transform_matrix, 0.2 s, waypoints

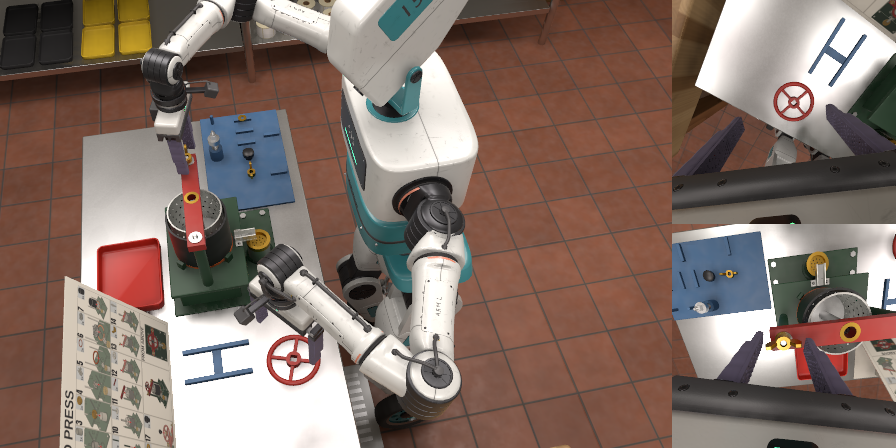R 486 -141 274, 0 0 -100, 28 96 0, 63. L 340 300 205, 0 0 -100, 62 -79 0, 128. Base. Camera 387 879 1409, -13 -56 -82, -98 22 1
right matrix: -0.961 0.278 -0.004 0.486 0.278 0.961 0.002 -0.141 0.005 0.000 -1.000 0.274; gripper: 0.063
left matrix: 0.788 0.616 -0.003 0.340 0.616 -0.788 0.001 0.300 -0.001 -0.002 -1.000 0.205; gripper: 0.128
base: 0.000 0.000 0.000

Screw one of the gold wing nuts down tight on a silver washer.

right matrix: -0.982 -0.189 -0.005 0.486 -0.189 0.982 -0.001 -0.141 0.005 0.000 -1.000 0.273
left matrix: 0.788 0.615 -0.002 0.340 0.615 -0.788 -0.001 0.300 -0.002 -0.001 -1.000 0.205
